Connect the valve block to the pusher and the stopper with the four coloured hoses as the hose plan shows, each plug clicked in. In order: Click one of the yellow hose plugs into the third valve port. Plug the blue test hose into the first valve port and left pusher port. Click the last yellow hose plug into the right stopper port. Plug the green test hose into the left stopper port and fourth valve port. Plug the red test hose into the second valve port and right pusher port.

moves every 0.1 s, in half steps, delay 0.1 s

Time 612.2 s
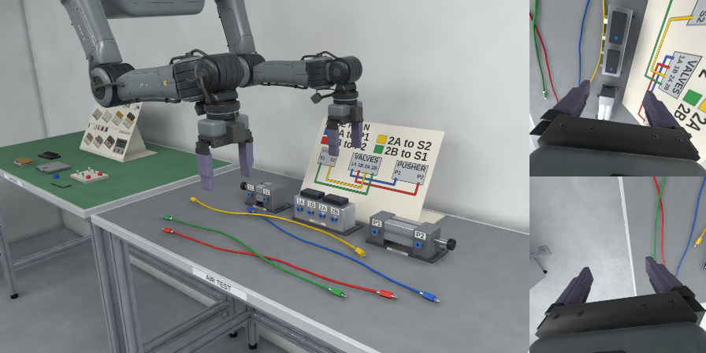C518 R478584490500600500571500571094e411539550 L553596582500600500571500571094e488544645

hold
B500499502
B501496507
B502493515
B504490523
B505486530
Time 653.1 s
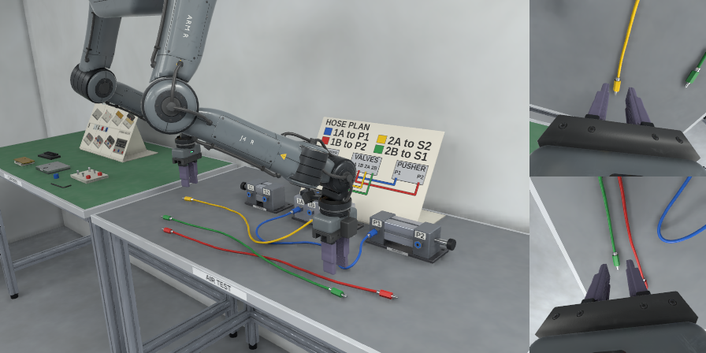C518 R533638493500600500572499569032e456540472 L431638654500600500446500416032e383541594

L493504505
hold
hold
L499522498500496500500
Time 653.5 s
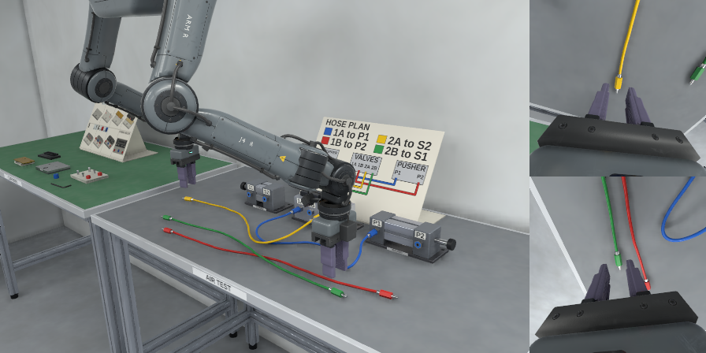C518 R532639492500600500572500570032e456540472 L430638655500600500446500416032e383541595

L498544497500492500500
L496550498500494500500
L500546500500496500500
L500536500
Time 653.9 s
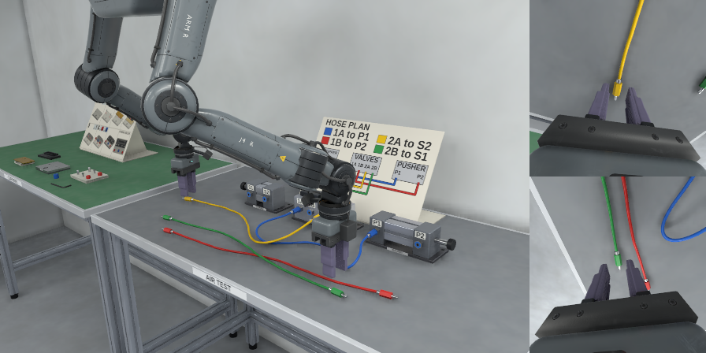C518 R532639492500600500572499570032e456540472 L429647654500600500449500414032e384541597

L500526500
hold
hold
L500500500
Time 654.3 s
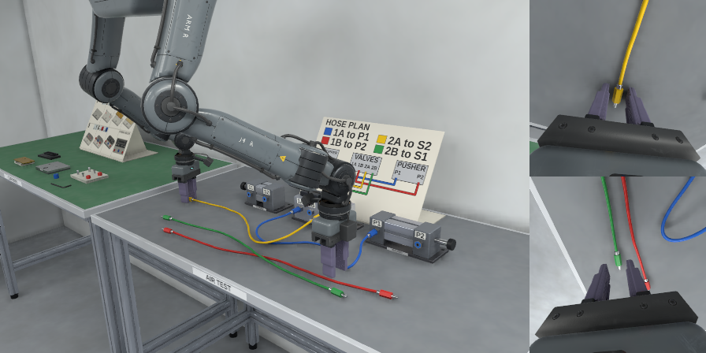C518 R532639492500600500572499570032e456540472 L430652654500600500450500413032e387542600

L500502500500500500469
hold
hold
hold
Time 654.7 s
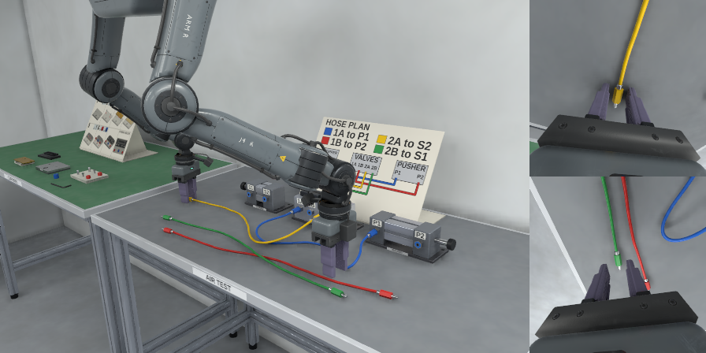C518 R532639492500600500572500570032e456540472 L430652654500600500450500413025e387542600

hold
hold
L502496499
L503474498500502500500
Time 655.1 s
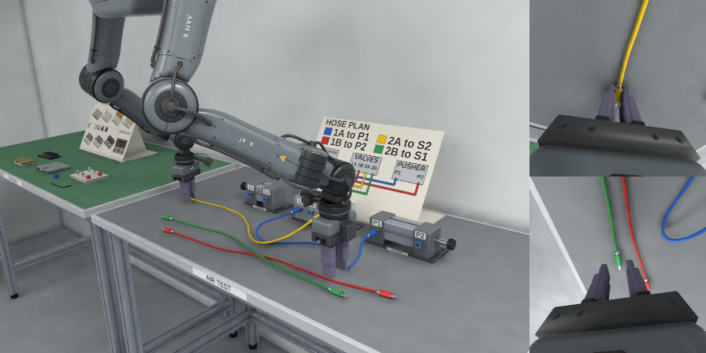C518 R532639492500600500572499570032e456540472 L430652654500600500450500414014e387542600

L504448495500506500500
L510438490500516500500e476492483
L518440484500528500500
R500500500 L523452484499534498500
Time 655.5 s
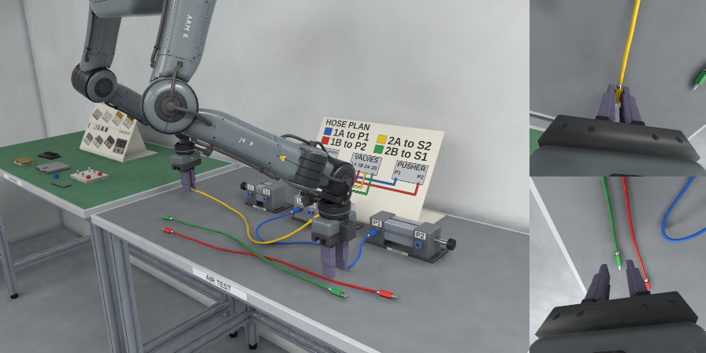C518 R532639492500600500572500570032e456540472 L431641653500600501442501418014e383541596

L525468480497536500500
L527476479498536501500
L529482479500536500500
L528486478500536500500
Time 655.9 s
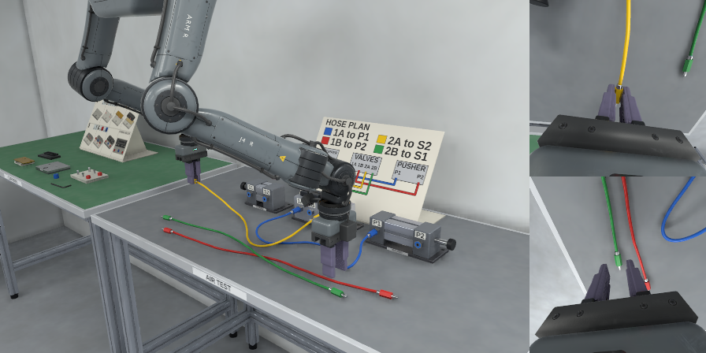C518 R532639492500600500572499570032e456540472 L437634648500600500422500437014e381540596

L530488476500536500500
L530490476499536498500
L530492476499536498500e499498523
L530494476500534500500
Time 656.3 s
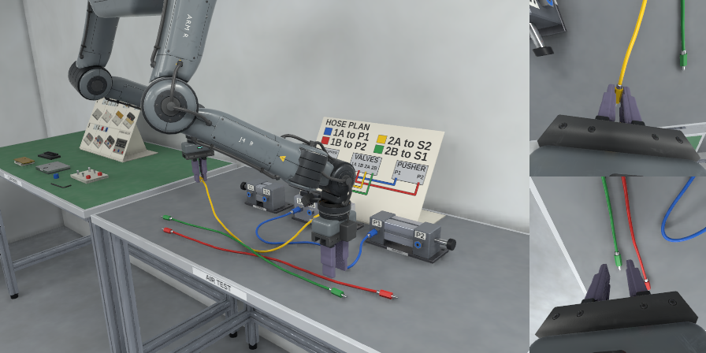C518 R532639492500600500572500570032e456540472 L443631643500600500408500461014e380539599

L530494476500534500500
L531496475497536500500
L531498475498536501500
L533498477500536500500
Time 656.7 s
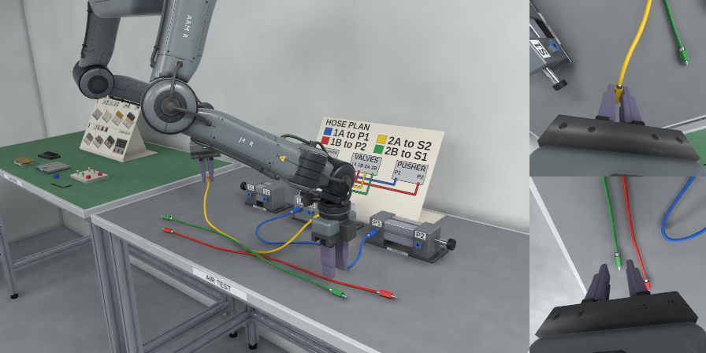C518 R532639492500600500572500570032e456540472 L450630638500600500401500487014e380539603

L531498475500536500500
L530500476500536500500
L530502476499534498500
L531502475499534498500
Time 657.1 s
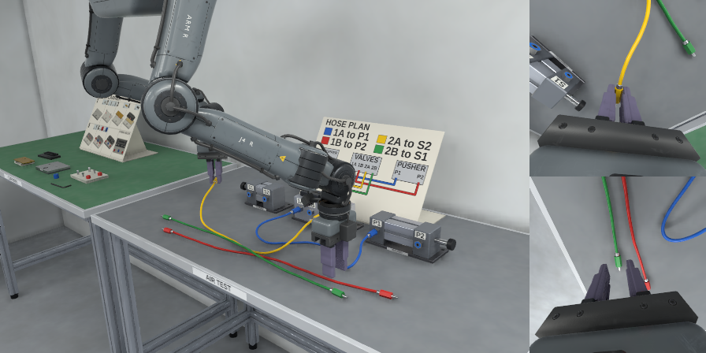C518 R532639492500600500572499570032e456540472 L457630633500600500401500515014e383539608

L533502477500536500500
L533502477500536500500e522500528
L531504475500534500500
L530506476500534500500
